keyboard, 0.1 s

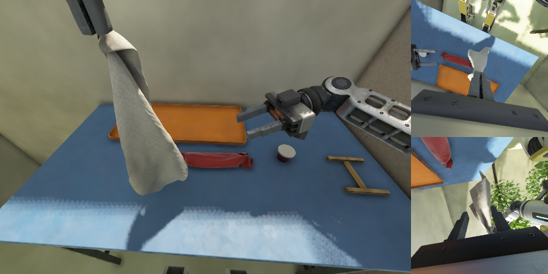R 95 234 271, -94 26 -23, 23 0 -97, 50. L -112 26 192, 0 100 0, -100 0 -10, 3. Base. Camera 459, 0 71 70, 100 0 0

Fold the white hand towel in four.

R> r1 w1 L> s1 e4 z2
